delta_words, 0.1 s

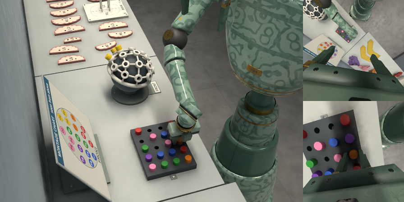R 131 1115 964, -7 97 25, 95 0 30, 33. L 150 547 910, 0 100 0, 74 0 -67, 110. Base. Camera 1959, 1 69 73, 100 -2 0

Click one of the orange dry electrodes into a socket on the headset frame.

R right 0 tipaway 0 close 20 B500500500
